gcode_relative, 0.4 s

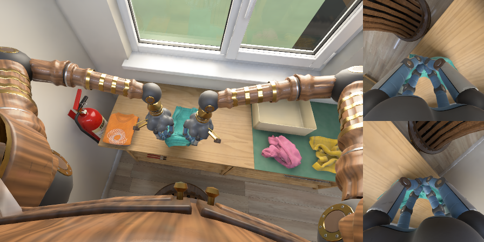R 411 0 1018, -18 13 -97, -4 99 14, 3, tips 0 -11 179, 9 -2 179, -2 12 179, -16 0 177. L 412 151 1017, -19 -13 -97, 6 99 -14, 0, tips 0 8 181, 10 1 182, -3 -10 180, -14 -1 178. Base. Camera 102 11 1795, 46 7 -88, 15 -99 0

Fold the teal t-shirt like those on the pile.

T1 G91 G1 X7.3 Y-0.6 Z6.0 A-0.3 B1.7 C-3.0 S0.0
T2 G91 G1 X8.0 Y-0.6 Z6.6 A0.1 B1.1 C3.0 S0.0
